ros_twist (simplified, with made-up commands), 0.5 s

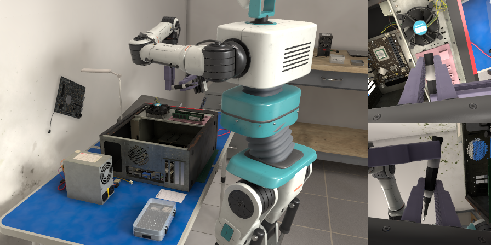R 441 -38 312, -23 97 0, -25 -6 -97, 17. L 499 -18 301, 0 0 -100, 23 -97 0, 16. Base. Camera -555 1032 739, 63 -68 -38, -73 -68 1

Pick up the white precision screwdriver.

right_twist: {linear: {x: 0.001, y: 0.000, z: 0.000}, angular: {x: 0.09, y: -0.34, z: 0.00}}
right_gripper: {position: 0.000}
left_twist: {linear: {x: 0.003, y: -0.005, z: 0.021}, angular: {x: 0.00, y: 0.00, z: 0.00}}
left_gripper: {position: 0.032}
cmd_vel: {linear: {x: 0.000, y: 0.000}, angular: {z: 0.000}}
